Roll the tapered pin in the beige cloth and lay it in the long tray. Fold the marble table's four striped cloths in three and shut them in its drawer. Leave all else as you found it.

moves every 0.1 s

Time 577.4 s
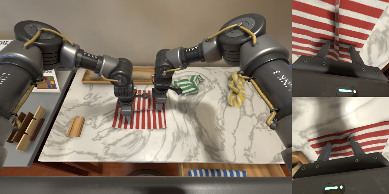C554 R518656352501600500499500400060e563549333 L479656335500600500499500400060e428553332 E500554

R500500502 L505502500
R500500503 L505501500
hold
hold
hold
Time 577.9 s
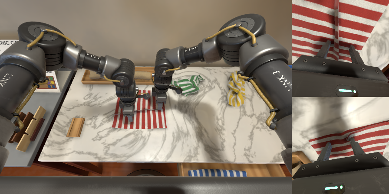C554 R518657352500600500499500400060e563549333 L481657335500600500499500400060e429554332 E500554

hold
hold
hold
L498500501
R500500499 L496500502
R499500499 L495500502
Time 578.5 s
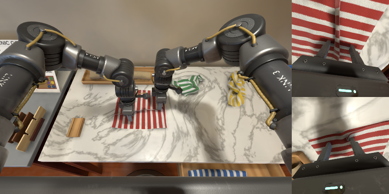C554 R518657352500600500499500400060e563549333 L480657335500600500499500400060e428554332 E500554

L495500502
L494500502
R500499499 L494500502
L495500502
L495500502
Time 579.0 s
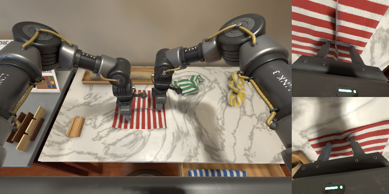C554 R518656352500600500499500400060e563549333 L477657336500600500499500400060e426554332 E500554

L495499502
R499499499 L495499502
L495500502
R499500499500500501500 L494500502
R500500499 L494500502
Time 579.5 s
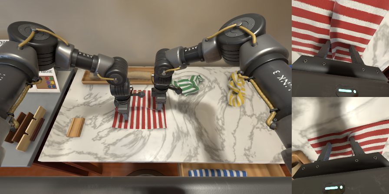C554 R518656352500600500499500400060e563549333 L474657337500600500499500400060e423553332 E500554

L495500502500501501500
R499499499 L495500502
L495500502500500500500
L494500502
L494500501
